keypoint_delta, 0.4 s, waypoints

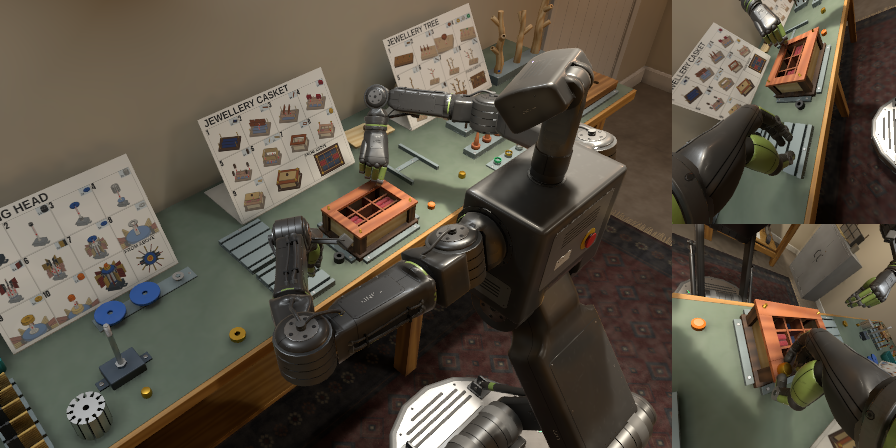R 103 1044 1345, -6 100 3, -2 3 -100, 9, tips 18 29 107, 18 63 107, 7 44 74, -10 40 66, -22 39 60. L -62 1000 972, 1 100 0, -13 0 -99, 13, tips 15 -33 124, 23 -61 125, 6 -61 126, -9 -40 66, -21 -39 59. Base. Camera 1125, -1 67 75, 100 1 0

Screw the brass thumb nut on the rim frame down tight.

R500499500512502488488500516t500506497i501494498m500500498r500501498l501501498 L500500500t500501500i501499501m500500500r500500500l500500500 B500500500
